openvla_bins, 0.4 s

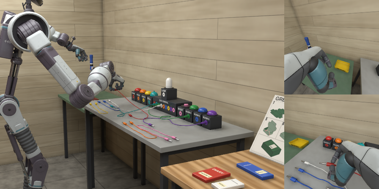R -200 -27 2682, -21 83 52, 87 -9 49, 0, tips 25 43 133, 27 71 135, 9 55 79. L -488 -279 3030, 44 90 -2, -39 17 -91, 10, tips 25 -36 133, 26 -80 136, 8 -54 93. Base. Camera 553, -1 -98 -17

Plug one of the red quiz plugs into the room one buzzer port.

100 118 165 126 127 129 0 128 128 128 128 128 128 128 128 128 128 128 128 128 128 128 22 128 128 128 128 128 128 128 128 128 128 128 128
